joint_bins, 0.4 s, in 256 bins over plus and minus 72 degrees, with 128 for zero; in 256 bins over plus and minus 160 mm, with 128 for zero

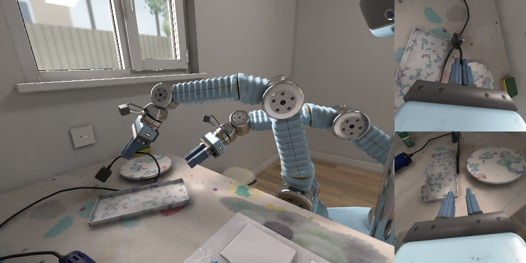R joints -83 63 -7 53 48 36 123, 111 555 69, -26 83 -50, 95 31 2, 29. L joints 50 -14 -25 87 -28 48 -132, 65 752 128, -8 65 -76, 90 38 23, 5. Torso joints 255. Camera -481 493 348, 96 5 -28, 3 -100 -7

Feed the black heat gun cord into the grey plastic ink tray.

125 139 127 112 128 128 136 78 128 128 128 128 128 128 128 13 128
